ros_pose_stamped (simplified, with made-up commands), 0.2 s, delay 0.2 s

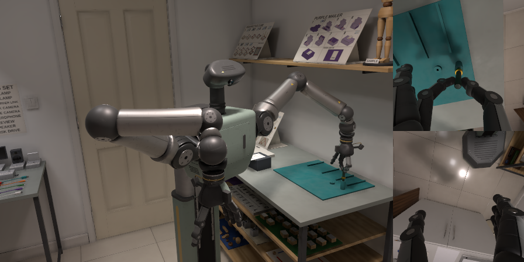R 379 -346 296, 0 -1 -100, 0 100 -1, 126, tips 0 -75 145, 23 74 147, 0 74 147, -23 74 147. L 277 689 121, 0 0 -100, 77 -63 0, 7, tips 0 13 144, 23 -90 139, 0 -12 146, -23 -92 138. Base. Camera 944 -878 800, -73 63 -27, 66 75 -5
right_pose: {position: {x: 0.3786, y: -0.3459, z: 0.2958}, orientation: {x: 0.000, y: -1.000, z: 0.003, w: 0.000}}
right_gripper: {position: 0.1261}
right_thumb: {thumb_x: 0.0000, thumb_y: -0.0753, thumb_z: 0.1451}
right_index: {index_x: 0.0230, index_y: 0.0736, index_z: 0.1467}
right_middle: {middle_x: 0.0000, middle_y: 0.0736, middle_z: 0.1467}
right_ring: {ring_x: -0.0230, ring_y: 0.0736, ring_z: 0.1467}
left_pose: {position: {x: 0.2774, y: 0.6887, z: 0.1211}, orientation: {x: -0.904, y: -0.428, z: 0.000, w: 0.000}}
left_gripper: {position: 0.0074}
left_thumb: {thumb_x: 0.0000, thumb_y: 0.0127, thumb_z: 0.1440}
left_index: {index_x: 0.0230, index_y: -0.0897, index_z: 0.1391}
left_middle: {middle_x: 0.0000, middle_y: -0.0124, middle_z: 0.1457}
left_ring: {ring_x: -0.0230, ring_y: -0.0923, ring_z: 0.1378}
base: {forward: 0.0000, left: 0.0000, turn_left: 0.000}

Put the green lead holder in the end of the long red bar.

right_pose: {position: {x: 0.3783, y: -0.3462, z: 0.2958}, orientation: {x: 0.000, y: -1.000, z: 0.003, w: 0.000}}
left_pose: {position: {x: 0.2768, y: 0.6882, z: 0.1829}, orientation: {x: -0.904, y: -0.428, z: 0.000, w: 0.000}}
left_gripper: {position: 0.0000}
left_thumb: {thumb_x: 0.0000, thumb_y: 0.0021, thumb_z: 0.1391}
left_index: {index_x: 0.0230, index_y: -0.0836, index_z: 0.1423}
left_middle: {middle_x: 0.0000, middle_y: 0.0051, middle_z: 0.1381}
left_ring: {ring_x: -0.0230, ring_y: -0.0859, ring_z: 0.1413}
base: {forward: -0.0002, left: 0.0000, turn_left: 0.000}
